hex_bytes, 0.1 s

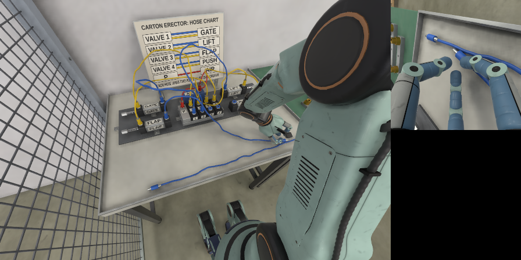R 378 513 358, 73 68 -1, -68 73 2, 15, tips 0 -15 147, 14 8 147, -13 7 147. Base. Head -17 53. Camera 553, 0 80 60, 100 0 0

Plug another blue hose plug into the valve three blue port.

8118248217F47D87DBE5C800800800800800800800800800800800800800800
